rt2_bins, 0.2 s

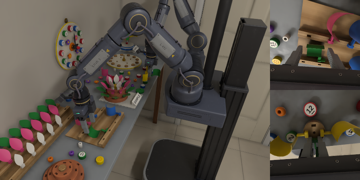R 313 -160 33, -1 0 -100, -3 -100 0, 13. L 429 441 57, -16 -3 -99, 12 -99 1, 62. Base. Camera 52 1056 680, 24 -81 -53, -95 -31 4

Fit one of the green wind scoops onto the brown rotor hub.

0 128 128 130 129 127 128 190 128 128 128 128 128 128 111 128 128 128
